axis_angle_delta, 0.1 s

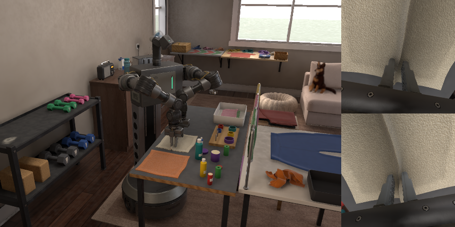R 456 -129 16, 1 0 -100, 80 60 1, 16. L 360 -2 16, 0 0 -100, -80 -60 0, 15. Base. Camera 1855 -1120 906, -77 53 -36, 56 83 1

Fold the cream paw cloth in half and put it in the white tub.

right position: 0.0 0.0 -0.2; gripper: 0.8
left position: 0.0 0.0 -0.3; gripper: 0.8
